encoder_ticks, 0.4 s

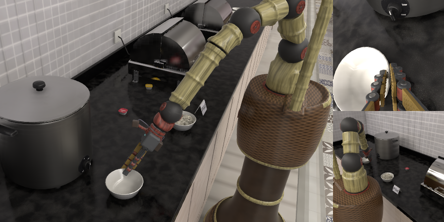R joints -54 29 64 48 112 -4 103, 512 628 53, 40 45 -80, 36 -88 -31, 7. Torso joints 372. Camera 92 1475 887, 27 -81 -51, -93 -36 7
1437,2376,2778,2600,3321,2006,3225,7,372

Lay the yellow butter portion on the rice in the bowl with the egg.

1436,2376,2782,2596,3321,2005,3226,26,372
